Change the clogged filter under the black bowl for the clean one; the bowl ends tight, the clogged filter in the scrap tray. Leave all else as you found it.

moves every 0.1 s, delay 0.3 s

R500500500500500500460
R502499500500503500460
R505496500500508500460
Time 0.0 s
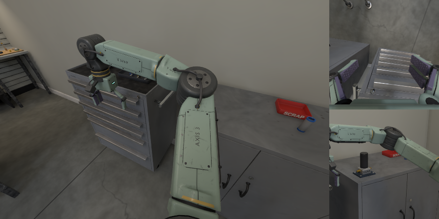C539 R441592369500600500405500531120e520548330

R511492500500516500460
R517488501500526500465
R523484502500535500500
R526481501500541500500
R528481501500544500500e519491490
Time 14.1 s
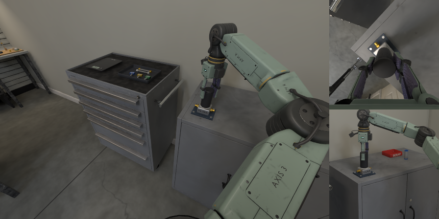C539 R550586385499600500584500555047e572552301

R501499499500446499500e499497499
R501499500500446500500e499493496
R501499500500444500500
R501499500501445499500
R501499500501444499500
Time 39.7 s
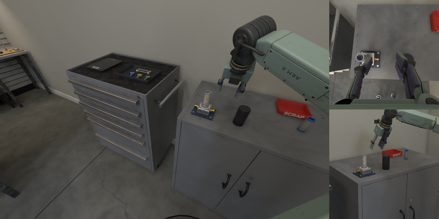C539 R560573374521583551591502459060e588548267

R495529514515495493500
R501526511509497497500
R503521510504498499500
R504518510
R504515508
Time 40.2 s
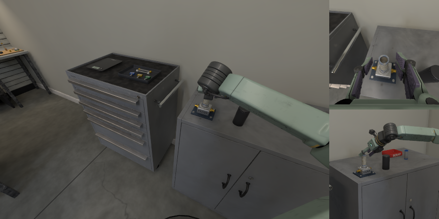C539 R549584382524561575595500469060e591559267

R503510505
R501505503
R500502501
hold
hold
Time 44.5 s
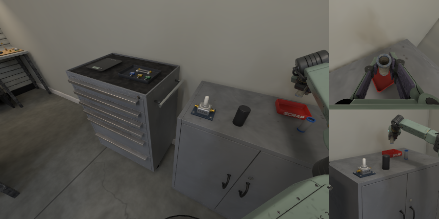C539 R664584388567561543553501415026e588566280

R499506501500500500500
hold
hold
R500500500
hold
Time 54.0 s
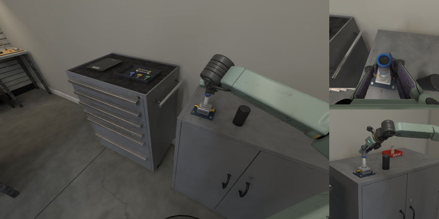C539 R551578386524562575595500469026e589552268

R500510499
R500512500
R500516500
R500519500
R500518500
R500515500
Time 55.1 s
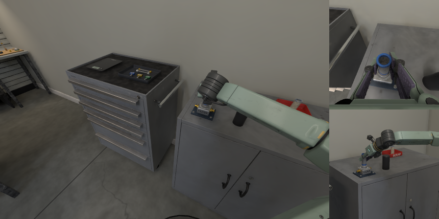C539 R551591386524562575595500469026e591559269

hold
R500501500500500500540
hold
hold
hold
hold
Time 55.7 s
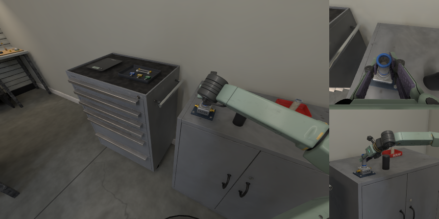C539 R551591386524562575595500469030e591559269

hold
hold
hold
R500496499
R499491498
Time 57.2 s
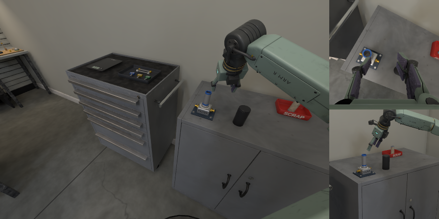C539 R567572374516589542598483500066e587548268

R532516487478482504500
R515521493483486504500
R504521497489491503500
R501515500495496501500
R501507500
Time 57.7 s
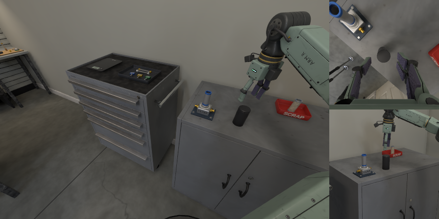C539 R587579366501600504593497537067e584549278

hold
R500501500500500500500
hold
hold
R500503500500497500494
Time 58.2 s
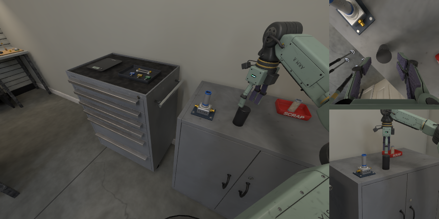C539 R587583366500600500591500541067e584550280

R500507500500494500500
R500514500500489500500
R500519500500484500500
R500522500500482500500
R500523500500481500500e504507495
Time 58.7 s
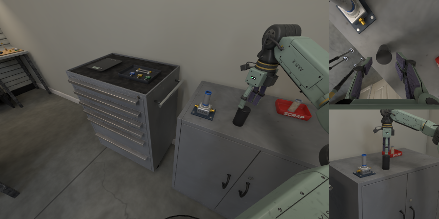C539 R587586366500600500587500549061e585552280

R500520500500484500500e502500494
R500514500500488500500e501499496
R500508500500493500500
R500504500500496500500
hold
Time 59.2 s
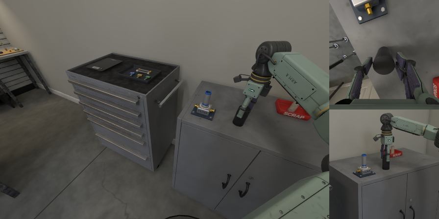C539 R587597366500600500568500573061e587555278

hold
R500500500500500500479
hold
hold
hold
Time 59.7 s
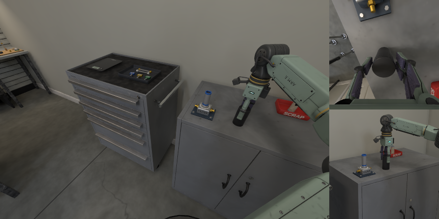C539 R587598366500600500565500576060e587556278

hold
hold
hold
R500500500500500500490
R500499500
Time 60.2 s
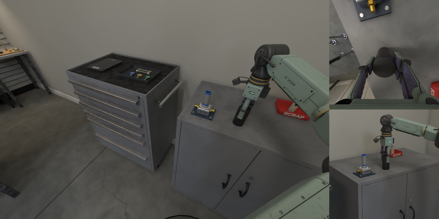C539 R587598366500600500565500576047e587556278

R500494500500498500500
R500485500500494500500
R500471500500484500500
R500458500500473500500
R499448500500466500500
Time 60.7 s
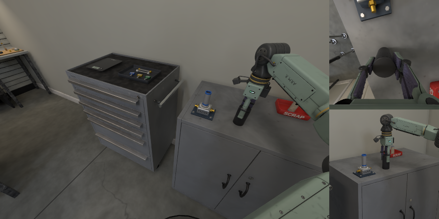C539 R587595366500600500562500578047e587555278

R496445501500461500500
R489451505500459500500
R480463511500460499500
R468476518500460499500
R458487522500459500500
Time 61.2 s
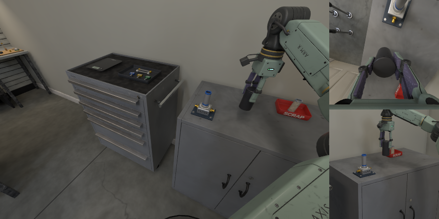C539 R585569366499600500503500600047e580544284

R453495525500460500500
R450498527501461500500
R453500525501465500500
R460503521500469500500
R475507514500476500500
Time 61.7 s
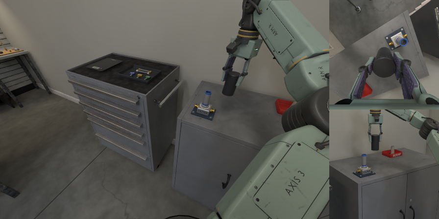C539 R562562378500600500433500574047e569542298

R490511506501483500500
R498514501501487501500
R500516500500488501500
R500521500500486500500
R500526500500482500500
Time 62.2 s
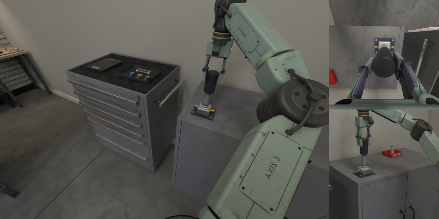C539 R550567385500600500408500540047e565545304

R500526500500482500500
R500524500500484500500
R500517499500488500500
R500509500500493500500
R500503500
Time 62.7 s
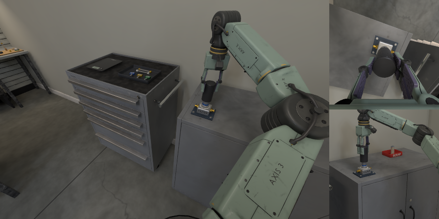C539 R550580385500600500401500511047e570552303

hold
hold
R500500500500498500500
R500500500500495500500
R500501499500493500500e500496499
R501502499500492500500
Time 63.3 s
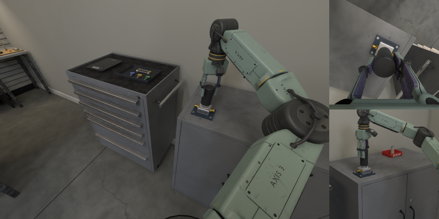C539 R550583385500600500400500504047e571554303

R501502499500494500500e500494497
R500503500
R500503500500499500500
R500503500e501499498
R500501500e500497499
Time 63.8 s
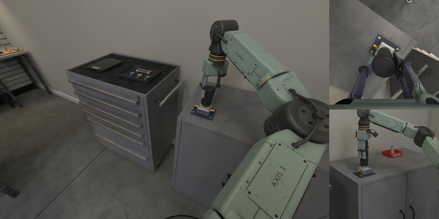C539 R550584385500600500400500493047e572552302

hold
hold
R500500500500502500500
R500500500500507500500
R500500500500526500500
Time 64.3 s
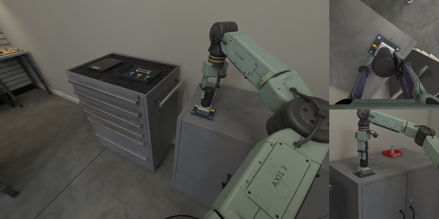C539 R550585385500600500400500492047e572552301

R500500500500545500500
R500500500500553500500
R501500500500555500500
R501500500500554500500
R501500500500555500500
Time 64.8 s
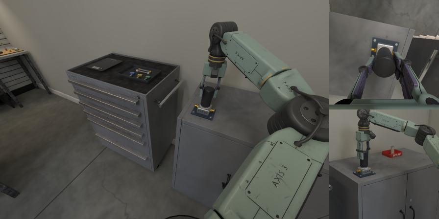C539 R550585385500600500412500548047e571550301

R501500500500555500500
R501500500500555500500
R501500500500555500500
R501500500500554500500
R501500500500556500500
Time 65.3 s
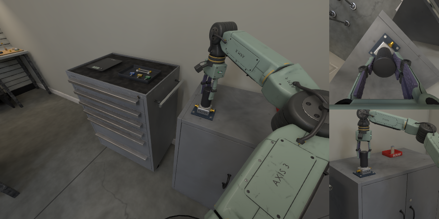C539 R550585385500600500497500600047e570546300

R501500500500555500500
R501500500500554500500
R501500500500556500500e499497499
R501500499500555500500
R501500499500556500500e501501500
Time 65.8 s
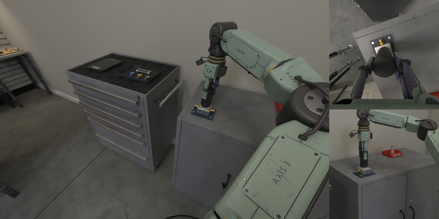C539 R550585385500600500583500555047e569541298

R501500499499555500500
R501500499499556500500e499499500
R501500499500554500500e502504501
R501500499500554500500
R501500499500555500500
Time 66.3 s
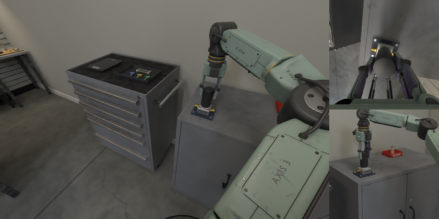C539 R550585385500600500590500456047e569541298

R501500499500555500500e501502500
R501500499500555500500
R500500499500555501500e501500499
R500500499500555500500e502503500
R500500499500554500500
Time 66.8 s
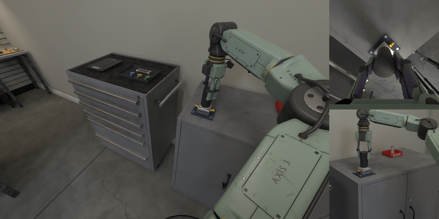C539 R550585385500600500509500400047e569541298

R500500499500554500500
R500500499500551500500
R500500500500533500500
hold
hold
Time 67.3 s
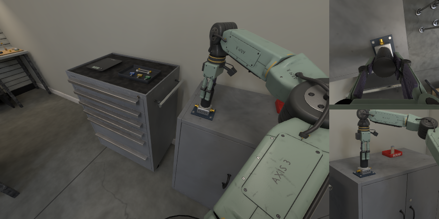C539 R550585385500600500420500440047e568539297

R500500500500500500500
R500500500500500500510
R500500500500498500508
R500500500500493500500
R500500500500475500500
R500500500500455500500
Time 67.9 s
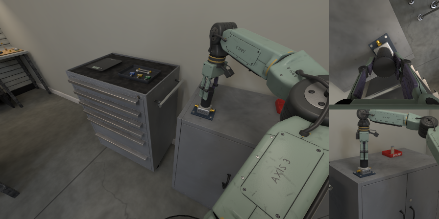C539 R550585385500600500415500448050e568538297

R500500500500447500500
R500501500500445500500
R500500500500444500500
R500500500500446500500
R500500500500446500500
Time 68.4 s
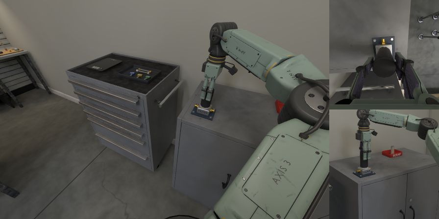C539 R550585385500600500466500406055e569542298

R499501500500445500500
R500501500500446500500
R500500500500445500500
R500500500500446500500
R500500500500446500500
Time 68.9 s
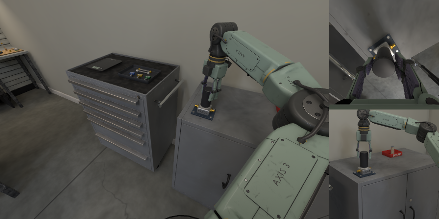C539 R550585385500600500564500423055e571547300

R500500500500444500500
R500500500500445500500
R500500500500446500500
R499500500500446500500
R500500500500446500500e500499499
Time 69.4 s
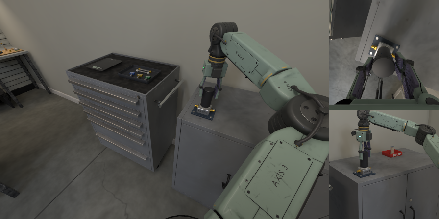C539 R550585385500600500599500516055e571551301

R500500500500444500500
R500500500500445500500
R500501500500446500500
R500500500500444500500e500498499
R500499500500444500500e499493497
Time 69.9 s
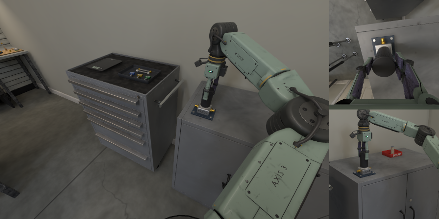C539 R550585385500600500538500593055e572552302

R500499500500444500500
R500500500500446500500
R500501500500445500500
R500500500500444500500e500497499
R500500500500445500500
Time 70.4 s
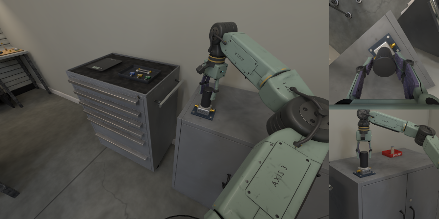C539 R550585385500600500440500580055e572552302

R500500500500449500500
R500501500500468500500
R500500500500489500500
hold
hold
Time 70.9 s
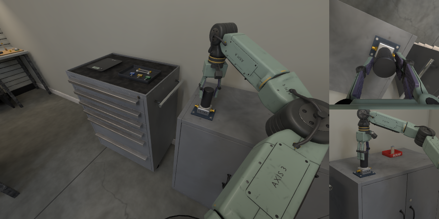C539 R550586385500600500400500495055e572553302

R500500500500502500484
R500500500500508500500
R500500500500526500500e498492499
R500500500500544500500
R500500500500553500500
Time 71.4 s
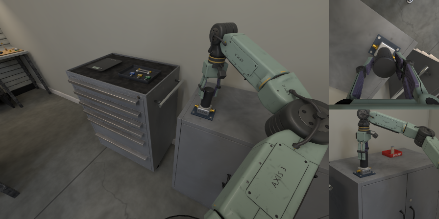C539 R550586385500600500400500496050e572553302

R500500500500555500500
R501500500500556500500
R501500500500555500500
R501500500500556500500
R501500500500555500500
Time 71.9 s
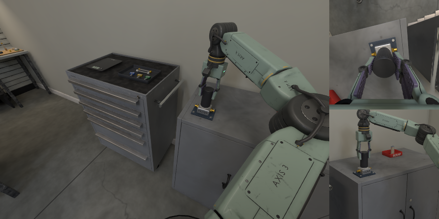C539 R550585385500600500437500578047e571549300

R501500500499555500500
R501500500499556500500
R501500500499556500500
R501500499499555500500
R501500499499555500500
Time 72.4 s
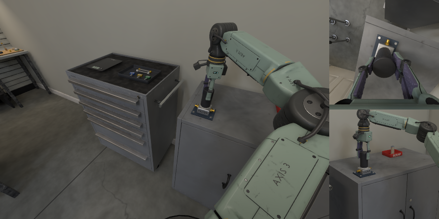C539 R550586385499600500535500594047e570544299

R501500499499555500500e498497501
R501500499499555500500
R501500499499555500500e499499501
R501500499499555500500e501504502
R500500499499554501500
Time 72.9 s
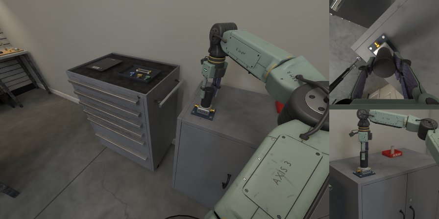C539 R550586385500600501599500517047e569541298

R500500499499555501500e500501501
R500500499499554500500e500503502
R500500499500556500500
R500500499500556500500e500500499
R500500499500556500500e501502500
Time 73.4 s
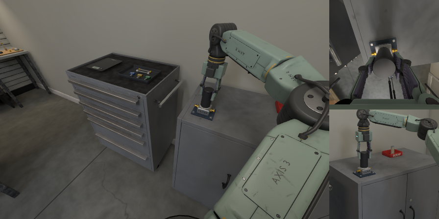C539 R550586385500600500566500425047e569542298

R500500499500555500500
R500500499500554500500e501501501
R500499500500554500500
R500499500500555500500
R500499500500552500500e497494499
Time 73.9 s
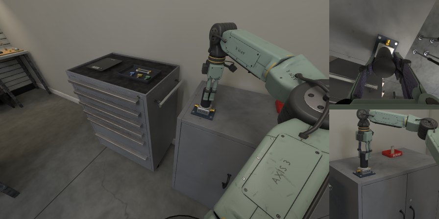C539 R550586385500600500468500405047e569541298

R500499500500531500500
R500499500500511500500
hold
hold
R500499500500498500510
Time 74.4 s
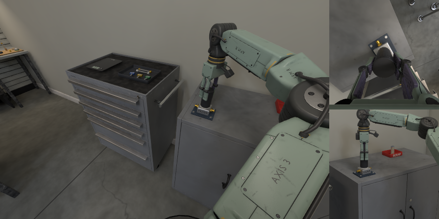C539 R550586385500600500415500448047e568539297

R500499500500493500508
R500500500500475500500
R500501501500455500500
R500501500500446500500
R500500500500446500500
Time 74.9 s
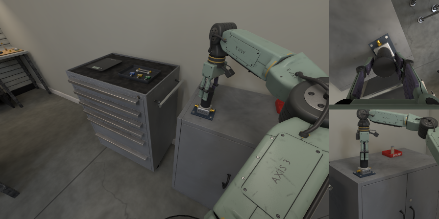C539 R550586385500600500425500434055e569540298

R500500500500444500500
R500500500500446500500
R500500500500444500500
R500501500500446500500
R499500500500446500500
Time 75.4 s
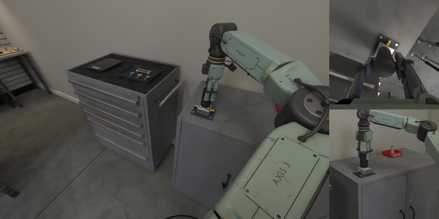C539 R550586385500600500518500402055e570545299

R500500500500445500500
R500500500500444500500
R500501500500445500500
R499500500500446500500
R500500500500445500500
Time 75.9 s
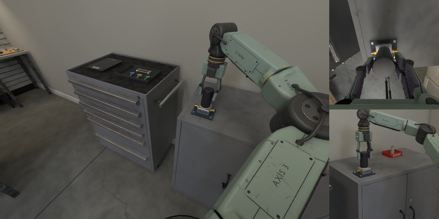C539 R550586385500600500594500465055e571549300

R500500500500444500500
R500500500500446500500e500502501
R500500500500446500500e499497499
R500500500500445500500
R500500500500444500500
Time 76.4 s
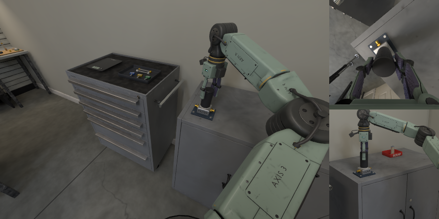C539 R550586385500600500578500562055e572552301

R500500500500445500500
R500500500500445500500e500496498
R500500500500444500500
R500499500500446500500
R500501500500444500500
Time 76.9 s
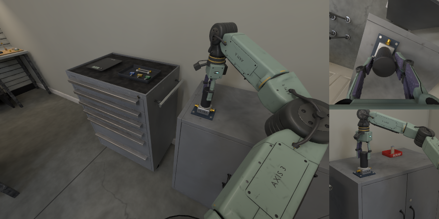C539 R550586385500600500486500599055e572552301

R500500500500445500500e500500500
R500500500500445500500e499493497
R500500500500445500500
R500500500500449500500
R500500500500468500500
